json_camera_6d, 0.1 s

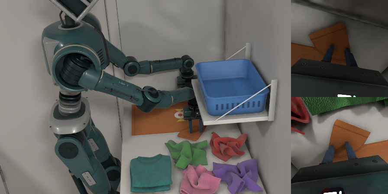R 239 156 1915, 8 87 48, -100 8 1, 35. L 231 0 2205, 7 88 48, 100 -8 -1, 36. Base. Camera 1845, -8 -88 -48
{"right": {"position": [0.239, 0.156, 1.915], "rotation": [0.030, 0.481, -0.876, -0.997, 0.082, 0.011], "gripper": 0.035}, "left": {"position": [0.231, 0.000, 2.205], "rotation": [-0.031, -0.475, 0.880, 0.997, -0.075, -0.006], "gripper": 0.036}, "base": [0.000, 0.000, 0.000]}

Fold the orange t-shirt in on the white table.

{"right": {"position": [0.239, 0.158, 1.917], "rotation": [0.030, 0.481, -0.876, -0.997, 0.081, 0.011], "gripper": 0.036}, "left": {"position": [0.231, 0.003, 2.207], "rotation": [-0.031, -0.474, 0.880, 0.997, -0.074, -0.005], "gripper": 0.036}, "base": [0.000, 0.000, 0.000]}
